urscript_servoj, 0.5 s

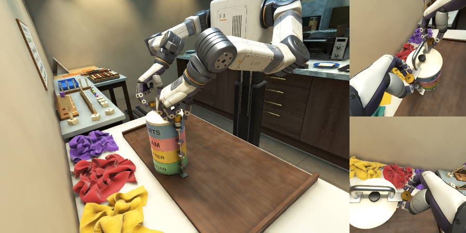R joints 75 11 -80 79 35 -87 105, 666 16 249, 15 23 -96, 83 -55 0, 27, tips 14 26 124, 24 68 126, 6 67 125, -9 40 59, -21 40 53. L joints 63 22 -33 52 74 -82 -31, 692 181 250, -21 -18 -96, -66 75 0, 28, tips 13 -25 124, 24 -69 126, 6 -68 125, -10 -41 57, -22 -41 52. Torso joints 799. Base. Camera 1019 556 488, -58 -69 -43, -73 68 -10
servoj([1.3141, 0.1866, -1.4026, 1.3834, 0.6160, -1.5178, 1.8376]) # right
rq_move(183) # right
set_thumb([0.014, 0.026, 0.124]) # right
set_index([0.024, 0.068, 0.126]) # right
set_middle([0.006, 0.067, 0.125]) # right
set_ring([-0.009, 0.040, 0.059]) # right
set_little([-0.021, 0.040, 0.053]) # right
servoj([1.1002, 0.3881, -0.5832, 0.8990, 1.2960, -1.4388, -0.5454]) # left
rq_move(179) # left
set_thumb([0.013, -0.025, 0.124]) # left
set_index([0.024, -0.069, 0.126]) # left
set_middle([0.006, -0.068, 0.125]) # left
set_ring([-0.010, -0.041, 0.057]) # left
set_little([-0.022, -0.041, 0.052]) # left
set_torso([0.799])
set_base([0.000, 0.000, 0.0000])

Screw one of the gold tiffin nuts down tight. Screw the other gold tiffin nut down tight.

servoj([1.3302, 0.3662, -1.3937, 1.3636, 1.0421, -0.9801, 0.9119]) # right
rq_move(180) # right
set_index([0.024, 0.069, 0.126]) # right
set_middle([0.006, 0.068, 0.125]) # right
set_ring([-0.010, 0.040, 0.064]) # right
set_little([-0.022, 0.039, 0.056]) # right
servoj([0.8738, 0.4909, -0.6172, 1.4944, 0.6423, -1.3252, 0.7489]) # left
rq_move(180) # left
set_thumb([0.014, -0.025, 0.124]) # left
set_index([0.024, -0.069, 0.125]) # left
set_middle([0.007, -0.068, 0.125]) # left
set_ring([-0.010, -0.041, 0.063]) # left
set_little([-0.021, -0.040, 0.057]) # left
set_base([0.000, 0.000, -0.0003])
